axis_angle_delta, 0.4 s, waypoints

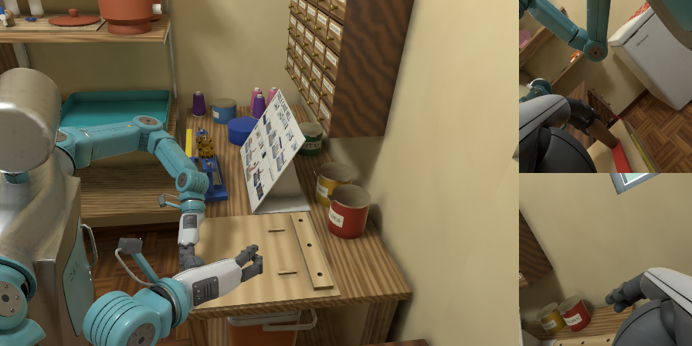R 443 -197 1148, 17 90 -40, 98 -18 2, 96, tips 15 -12 123, 21 106 124, 4 106 125. L 389 48 877, -3 -28 -96, 9 96 -28, 96, tips 15 16 120, 23 -117 117, 3 -112 120. Base. Camera 393 -677 1616, 20 82 -54, 98 -22 3

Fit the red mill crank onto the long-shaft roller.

right position: 0.0 0.0 0.0
left position: 0.1 0.5 2.5; rotation: -0.49 0.14 0.86 0.6; thumb: 0.0 -2.2 0.5; index: -0.2 1.8 0.7; middle: 0.1 0.4 0.1
base: 0.0 0.0 0.0
